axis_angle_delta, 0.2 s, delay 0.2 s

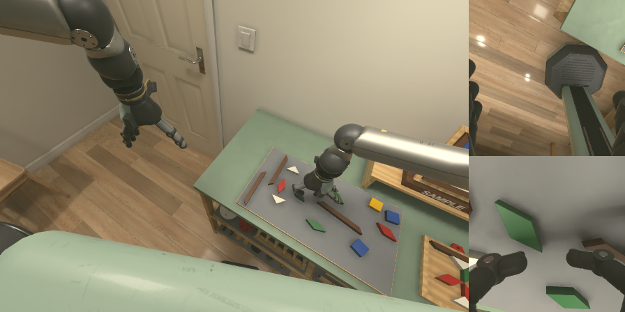R 468 -213 55, 0 0 -100, 7 -100 0, 34, tips 0 -27 129, 23 102 129, 0 25 131, -23 103 129. L 427 288 321, 0 0 -100, 0 -100 0, 126, tips 0 76 145, 23 -74 147, 0 -74 147, -23 -74 147. Base. Camera 127 13 732, 57 10 -82, 17 -99 0

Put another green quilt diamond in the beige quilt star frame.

right position: 1.4 2.9 0.0; rotation: 0.03 -0.01 1.00 10.5; gripper: 3.3; thumb: 0.0 0.0 0.0; index: 0.0 0.0 0.0; middle: 0.0 0.0 0.0; ring: 0.0 0.0 0.0
left position: 0.0 0.0 0.0
base: 0.0 0.0 0.0
